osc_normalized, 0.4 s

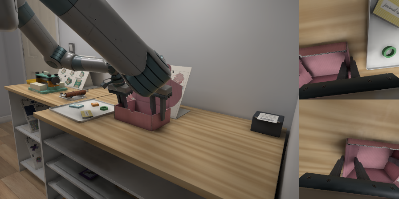R 654 -5 50, 22 15 -96, -33 94 7, 40. L 579 197 18, 25 9 -97, -34 94 0, 9. Base. Camera 104 -730 375, 55 80 -26, 83 -56 4

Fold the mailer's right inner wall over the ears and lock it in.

[0.019, -0.056, -0.059, -0.053, -0.021, 0.009, 0.75, 0.000, 0.000, 0.000, 0.000, 0.000, 0.000, 0.90, 0.000, 0.000, 0.000]
